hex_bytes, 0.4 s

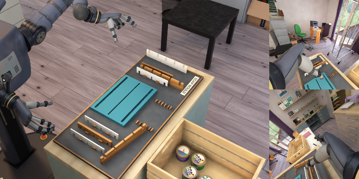R -330 948 828, 88 41 23, 23 6 -97, 96, tips 15 -12 123, 21 106 124, 4 106 125, -13 107 122, -28 104 102. L -56 902 1298, 60 72 -36, -71 26 -66, 96, tips 15 12 123, 24 -105 124, 6 -106 125, -10 -39 71, -22 -39 63. Camera 1273, -1 70 71, 100 1 0

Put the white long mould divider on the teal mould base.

8008008008008008000008008008008008008008008008008008008008008008006F877287C7FE7F67EC31680274C80F7FE8CD80B8058A98007FD7F27CC8027F97F1
